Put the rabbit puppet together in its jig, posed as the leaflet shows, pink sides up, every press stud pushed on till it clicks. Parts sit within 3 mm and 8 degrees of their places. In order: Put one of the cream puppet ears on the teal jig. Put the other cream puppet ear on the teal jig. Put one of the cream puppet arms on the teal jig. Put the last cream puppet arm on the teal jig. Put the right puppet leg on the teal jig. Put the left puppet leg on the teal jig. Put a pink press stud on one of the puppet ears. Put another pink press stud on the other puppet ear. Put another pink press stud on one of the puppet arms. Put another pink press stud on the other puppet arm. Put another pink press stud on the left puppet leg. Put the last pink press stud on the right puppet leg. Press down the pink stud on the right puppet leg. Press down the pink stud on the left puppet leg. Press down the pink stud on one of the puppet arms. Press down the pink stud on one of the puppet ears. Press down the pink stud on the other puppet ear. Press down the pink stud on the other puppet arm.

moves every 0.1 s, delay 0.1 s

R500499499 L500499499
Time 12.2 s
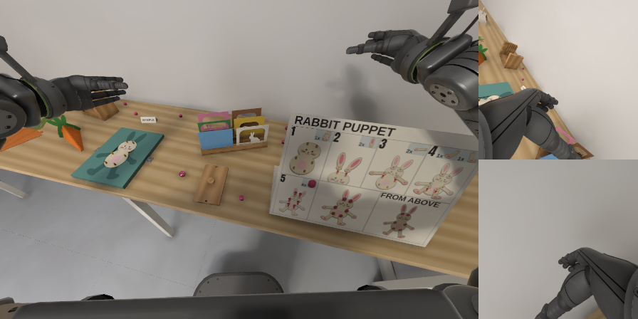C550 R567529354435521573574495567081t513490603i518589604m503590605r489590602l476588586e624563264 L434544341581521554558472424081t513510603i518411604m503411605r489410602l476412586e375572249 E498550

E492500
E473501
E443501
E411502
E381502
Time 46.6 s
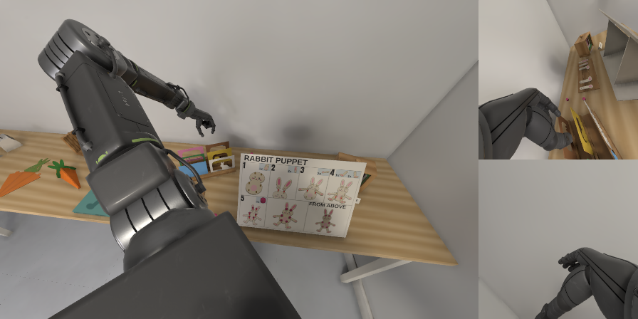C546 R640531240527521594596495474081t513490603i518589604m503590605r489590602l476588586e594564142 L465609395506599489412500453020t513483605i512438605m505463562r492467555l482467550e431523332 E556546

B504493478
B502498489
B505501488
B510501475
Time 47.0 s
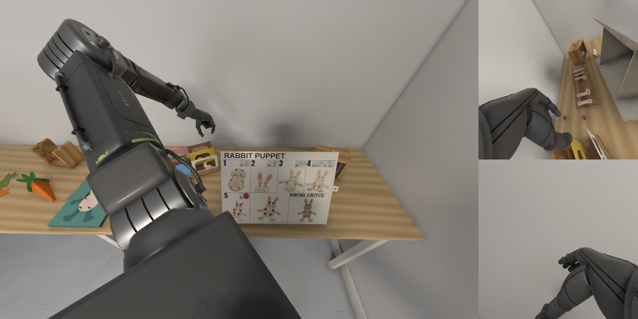C546 R640531240527521594596495474081t513490603i518589604m503590605r489590602l476588586e594564143 L465609395506599489412500453020t513483605i512438605m505463562r492467555l482467550e431523332 E556546

B517501459
B522501445
B526501436
B528500429
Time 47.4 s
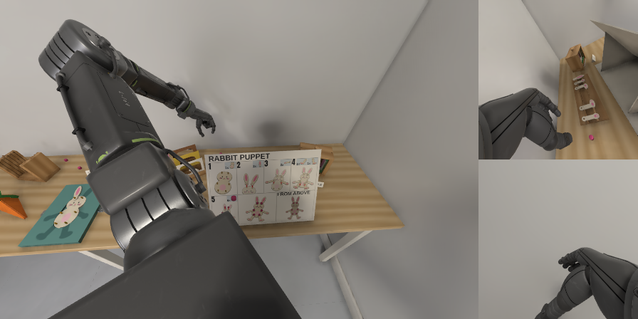C546 R641530240527521594596494473081t513490603i518589604m503590605r489590602l476588586e596564143 L466610395506599489412500453020t513483605i512438605m505463562r492467555l482467550e432524332 E556546

B529500426
B528500427
B526500432
B523501441
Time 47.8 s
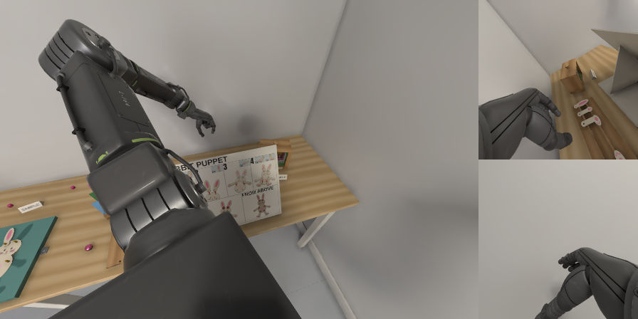C546 R641530240527521594596495474081t513490603i518589604m503590605r489590602l476588586e594564140 L465610395506599489412500453020t513483605i512438605m505463562r492467555l482467550e436523334 E556546

B519501452
B514501465
B508500481
hold
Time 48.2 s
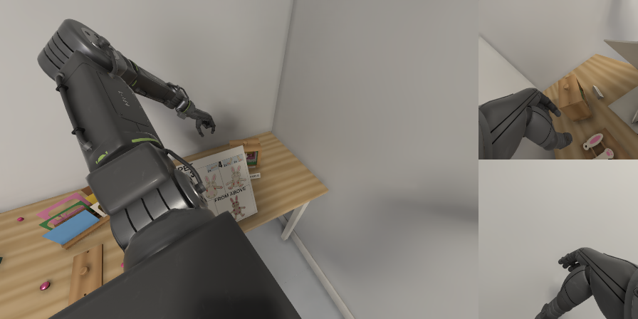C546 R640530240527521594596495474081t513490603i518589604m503590605r489590602l476588586e594564142 L465610395506599489412500453020t513483605i512438605m505463562r492467555l482467550e431523331 E556546

hold
hold
hold
hold
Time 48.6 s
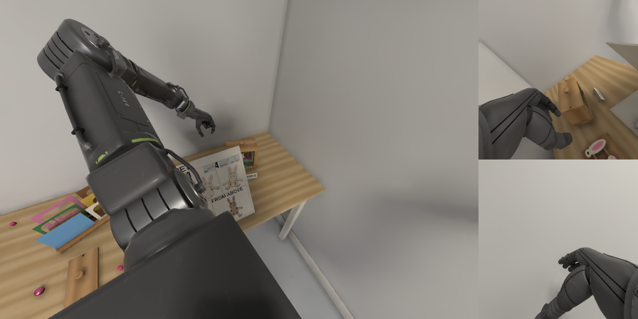C546 R640530240527521594596494474081t513490603i518589604m503590605r489590602l476588586e595564143 L465609395506599489412500453020t513483605i512438605m505463562r492467555l482467550e432523332 E556546

L501508499
L499518498
L498534498
L498548499
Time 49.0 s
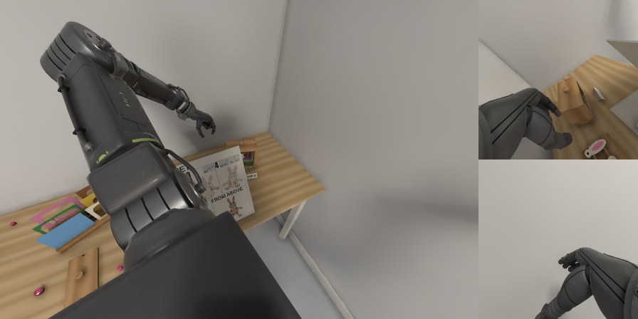C546 R641530240527521594596495474081t513490603i518589604m503590605r489590602l476588586e594564143 L465612395506599489412500453020t513483605i512438605m505463562r492467555l482467550e431525332 E556546

L499559499
L500566499
L500569498
L499568498501499501500
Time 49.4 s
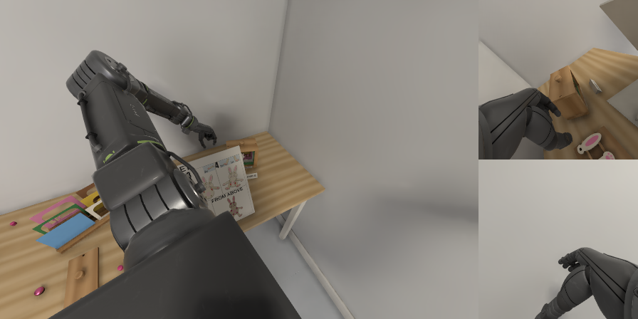C546 R641530240527521594596495474081t513490603i518589604m503590605r489590602l476588586e595564143 L465626395506599489412500452020t513483605i512438605m505463562r492467555l482467550e431537337 E556546

L499561498
L499551498
L500536498
L500522498
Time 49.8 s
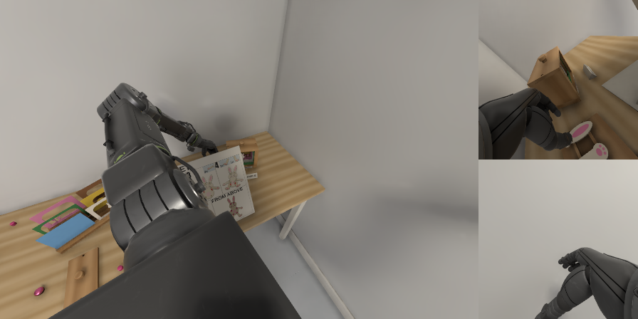C546 R641530240527521594596495474081t513490603i518589604m503590605r489590602l476588586e595564142 L465650395506599489412500452020t513483605i512438605m505463562r492467555l482467550e433553340 E556546

L500512499
L500506499
hold
hold
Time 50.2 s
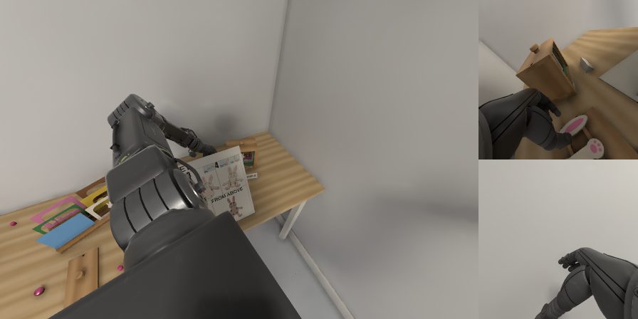C546 R641530240527521594596495474081t513490603i518589604m503590605r489590602l476588586e595564142 L465656394506599489412500452020t513483605i512438605m505463562r492467555l482467550e435559341 E556546

hold
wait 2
L500507498
L500514497
L500519496
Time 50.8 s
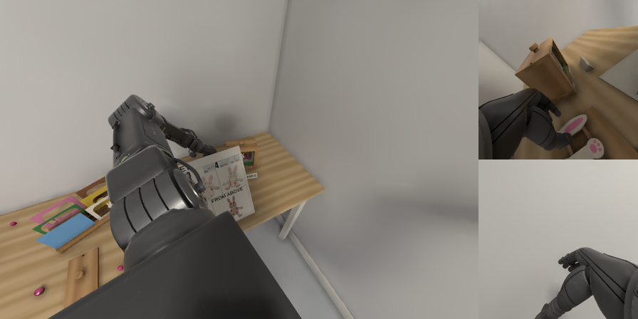C546 R641530240527521594596495474081t513490603i518589604m503590605r489590602l476588586e595564143 L465657395506599489412500452020t513483605i512438605m505463562r492467555l482467550e435559341 E556546

L500517496
L500512497
L500505498
hold
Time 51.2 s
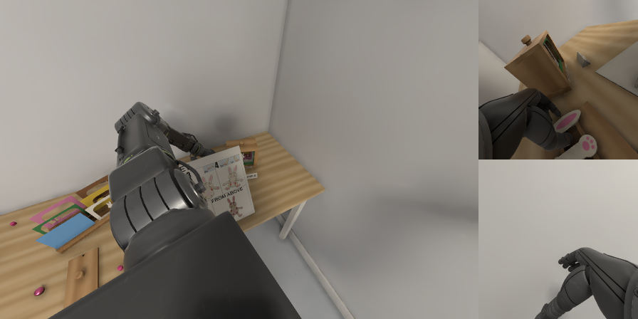C546 R641530240527521594596495474081t513490603i518589604m503590605r489590602l476588586e595564142 L465662394506599489412500452020t513483605i512438605m505463562r492467555l482467550e436564341 E556546

Lt500496500i500502500
Lt500494500i500505500
hold
Lt500495500i500505500
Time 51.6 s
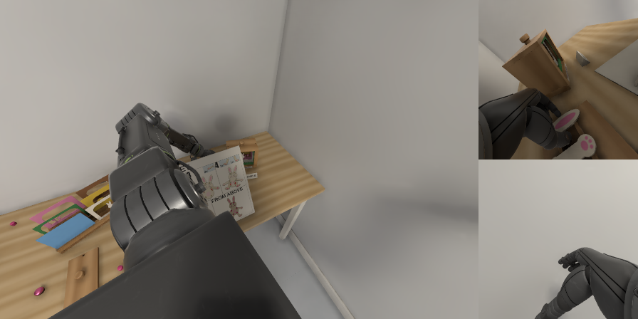C546 R641530240527521594596495474081t513490603i518589604m503590605r489590602l476588586e595564143 L465663393506599489412500452016t513480605i512440605m505463562r492467555l482467550e436564341 E556546

Lt500495500i500505500
Lt500495500i500505500
Lt500496499i501504499
Lt501490497i502509497m500500498r500499498l501500499
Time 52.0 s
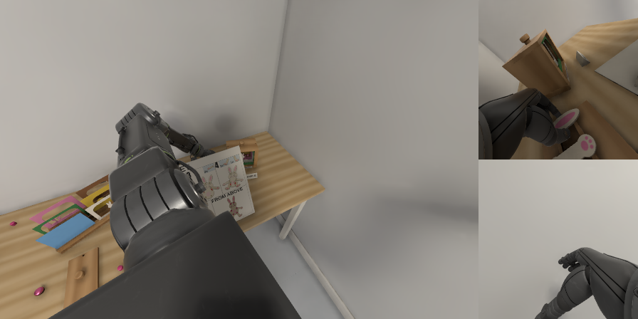C546 R641530240527521594596495474081t513490603i518589604m503590605r489590602l476588586e595564143 L465663393506599489412500452011t513476605i512443606m505463562r492467555l482467550e436564341 E556546

Lt502484494i503515495m500500497r500500497l501500498
Lt501483494i502516495
Li502516495m500500497r500500498l501500498
Lr500500498l501500498
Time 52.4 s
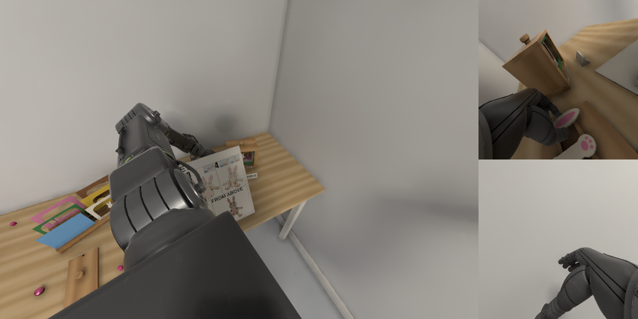C546 R641530240527521594596495474081t513490603i518589604m503590605r489590602l476588586e595564142 L465663393506599489412500452008t513474604i513444605m505463559r492466553l482467548e436564341 E556546

Lt502484495m500500497r500500498
Lr500500498l500500498
hold
Lm500500498r500500498l500500498
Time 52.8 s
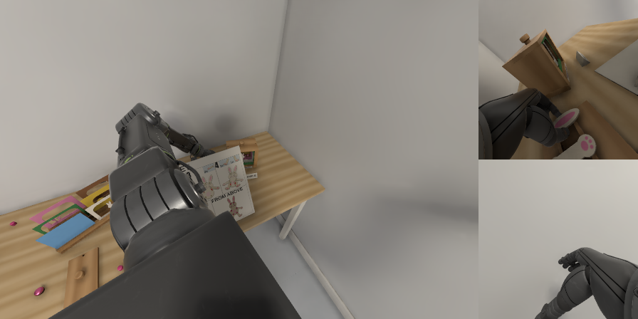C546 R641530240527521594596495474081t513490603i518589604m503590605r489590602l476588586e595564143 L465663393506599489412500452008t513474604i513444605m505463556r492466551l483467546e436564341 E556546

hold
hold
L500489499m500499498r500499499l500499499
L500477499
L500458499
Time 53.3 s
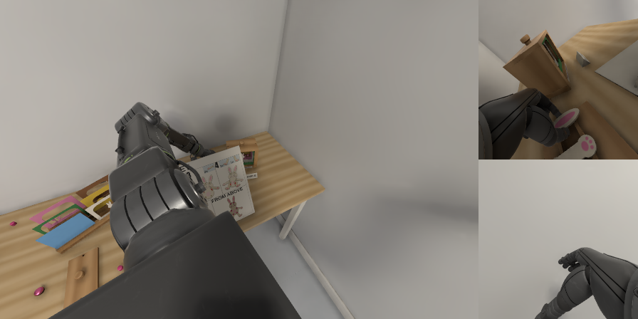C546 R641530240527521594596495474081t513490603i518589604m503590605r489590602l476588586e595564142 L465662393506599489412500452009t513474604i513444605m505463553r492466549l482467544e436564341 E556546

L499443499
L499431499r500499499l500499499
L499424499
L499421499
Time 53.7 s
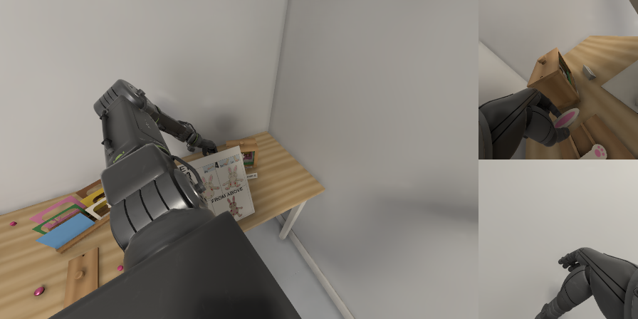C546 R641530240527521594596495474081t513490603i518589604m503590605r489590602l476588586e595564142 L465647394505599490412500452009t513474604i513444605m505462553r492466548l482466543e433549340 E556546

L500421499499500499500
L500428499r499499499e498451482
L500438498
L499455498
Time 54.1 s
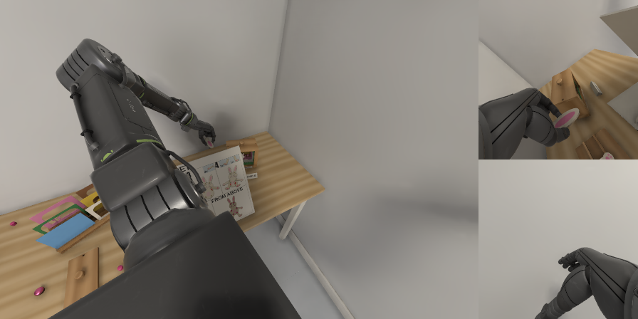C546 R641530240527521594596495473081t513490603i518589604m503590605r489590602l476588586e595564143 L465622394506599490413500452009t513474604i513444605m505462553r492465547l482465543e431530335 E556546

L499470499
L499484499
hold
hold
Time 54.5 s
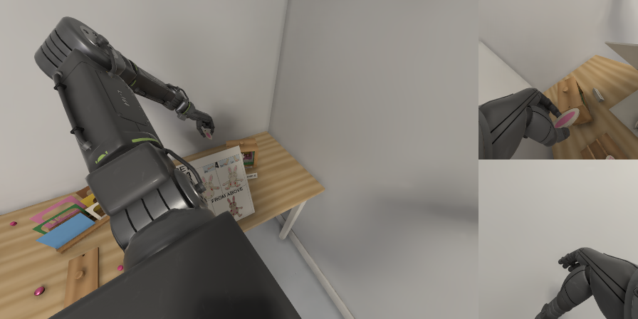C546 R641530240527521594596495474081t513490603i518589604m503590605r489590602l476588586e595564143 L465610394506599489413500452009t513474604i513444605m505462553r491464547l482465542e431523331 E556546

hold
hold
B497499504
B490498515
B480496531
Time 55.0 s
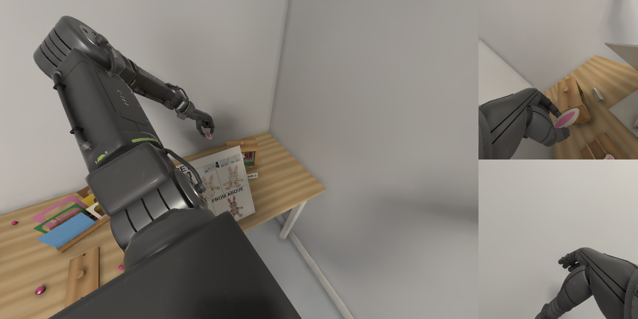C546 R640531240527521594596495474081t513490603i518589604m503590605r489590602l476588586e594564142 L465610393506599489412500452009t513474604i513444605m505462553r491464547l482465542e432522331 E556546

B470493547
L496498497 B462490559
B457488567
B455488570
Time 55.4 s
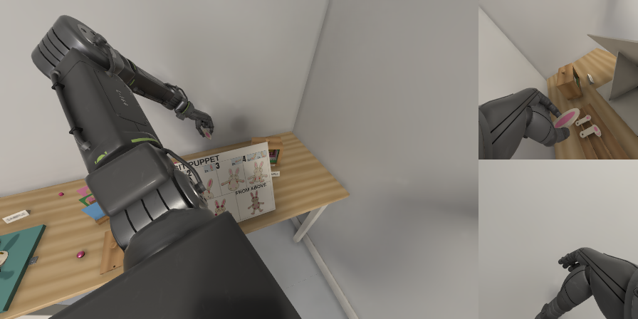C546 R640530239527521594596494474081t513490603i518589604m503590605r489590602l476588586e594563140 L465610393506599489412500452009t513474604i513444605m505462553r491464547l482465542e435522333 E556546

Lt503484495 B456488569
B459489564
B466491555
B474494542
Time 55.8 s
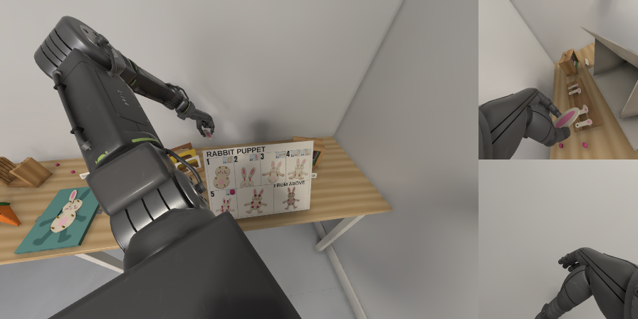C546 R641530240527521594596495474081t513490603i518589604m503590605r489590602l476588586e595564143 L466610394506599489412500452009t514474604i513445605m505462553r491464547l482465542e432522331 E556546

B484497525
B493499512
B494503512
B488509525
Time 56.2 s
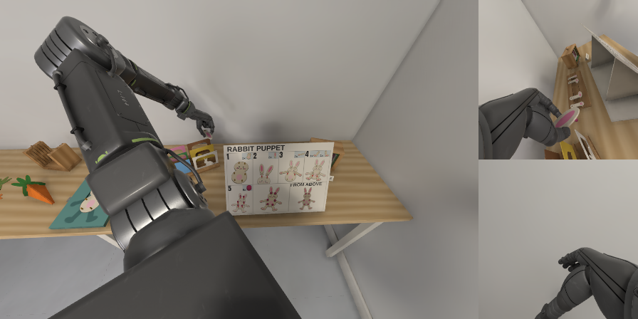C546 R641530240527521594596494473081t513490603i518589604m503590605r489590602l476588586e596564143 L466609394507599489412501452009t514474604i513445605m505462553r491464547l482465542e433523332 E556546

B479514542
B472517556
B466520566
B464521570
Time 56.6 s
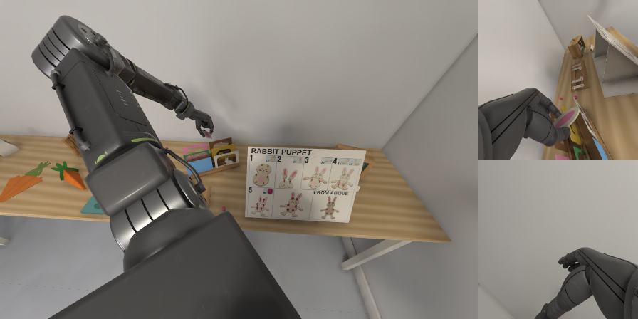C546 R640530240527521594596495474081t513490603i518589604m503590605r489590602l476588586e594564139 L464609393506599489413500452009t514474604i513445605m505462553r491464547l482465542e435522332 E556546

B465521570
B468519565
B472517556
Lt500484495 B478513543
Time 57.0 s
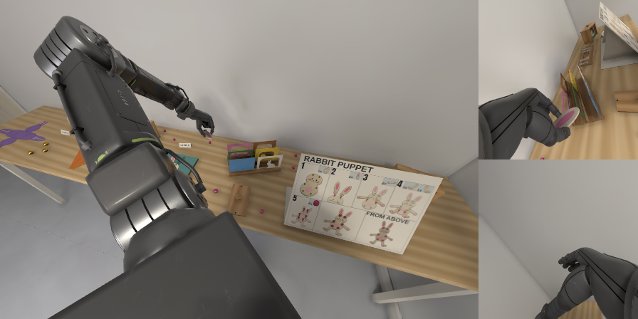C546 R641530240527521594596494474081t513490603i518589604m503590605r489590602l476588586e595564140 L466610393506599489412500452009t514474604i513445605m505462553r491464547l482465542e436522332 E556546

B486509527
B495503511
hold
hold
